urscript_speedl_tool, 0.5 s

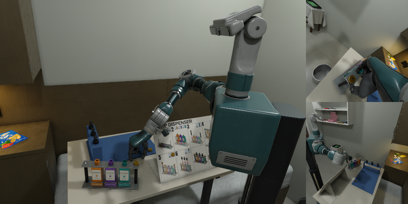R -49 584 770, -5 100 -3, -90 -6 -43, 26, tips 15 18 124, 15 75 125, 6 43 75, -10 40 66, -21 39 59. Base. Camera 741, 2 36 93, 100 -5 0

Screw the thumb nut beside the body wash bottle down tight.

speedl(in_tool([0.000, -0.003, 0.038, 0.00, 0.00, 0.00]), a=5)
rq_move(186)
set_thumb([0.000, 0.000, 0.000])
set_index([0.000, 0.000, 0.000])
set_middle([0.000, 0.000, 0.000])
set_ring([0.000, 0.000, 0.000])
set_little([0.000, 0.000, 0.000])
set_base([0.000, 0.000, 0.000])
